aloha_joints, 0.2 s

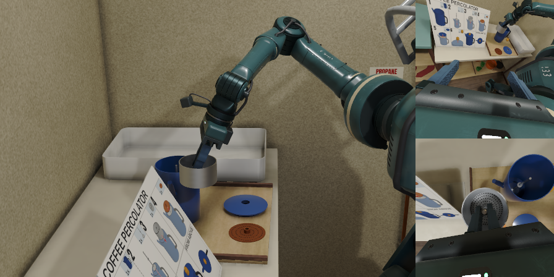R joints -34 127 35 112 -87 64 66, 490 -322 217, 40 -13 -91, -31 -95 0, 13. L joints -5 68 66 136 -47 86 7, 256 258 373, 45 -74 -50, -79 -59 17, 110. Torso joints 325. Base. Camera 905 884 771, -32 -88 -36, -93 36 -4
[-0.089, 1.192, 1.150, 2.372, -0.822, 1.502, 0.114, 1.00, -0.590, 2.214, 0.616, 1.957, -1.512, 1.113, 1.155, 0.11, 0.325, 0.000, 0.000, 0.000]

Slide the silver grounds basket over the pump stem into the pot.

[-0.089, 1.193, 1.150, 2.373, -0.823, 1.501, 0.114, 1.00, -0.526, 2.157, 0.587, 1.874, -1.472, 1.179, 1.057, 0.07, 0.325, 0.000, 0.000, 0.000]
